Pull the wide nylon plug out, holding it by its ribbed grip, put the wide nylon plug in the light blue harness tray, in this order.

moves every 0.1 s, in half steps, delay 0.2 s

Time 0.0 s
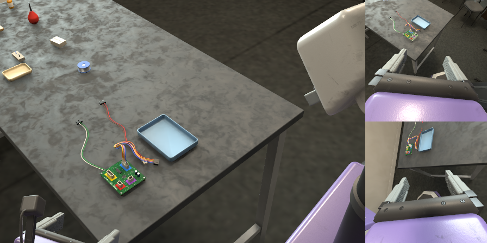C543 R573664445424564509545542578094e650661372 L456655349527555579594501467094e444629222

hold
R490502499
R477504497501502497500
R449508493500502493500
R421512491502504487500
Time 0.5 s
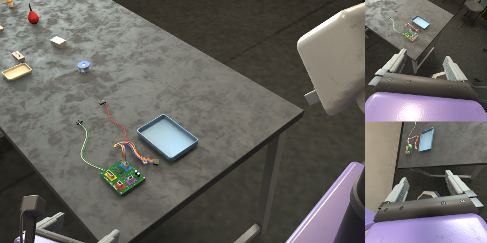C543 R572664445424564509545542578094e650661372 L456655349527555579594501467094e444629222

R392518486503504485500
R375522485503506482500
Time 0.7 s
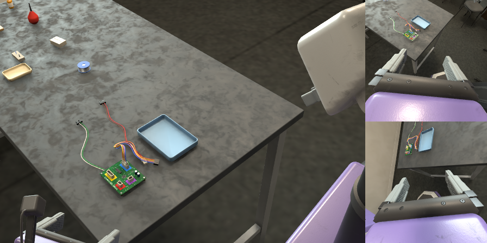C543 R569665445425566510547541578094e650661374 L456655349527556579594501467094e444629222

R367522483503508482500
R362522481503508482500
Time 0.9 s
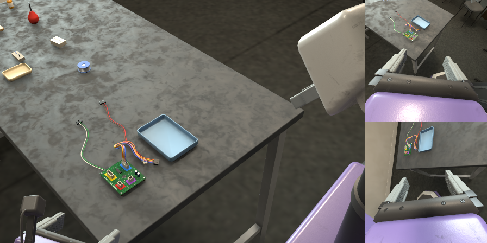C543 R563666444428568511549539578094e649660377 L456655349527556579594501467094e444629222

R360524482503508482500
R359524480503506482500
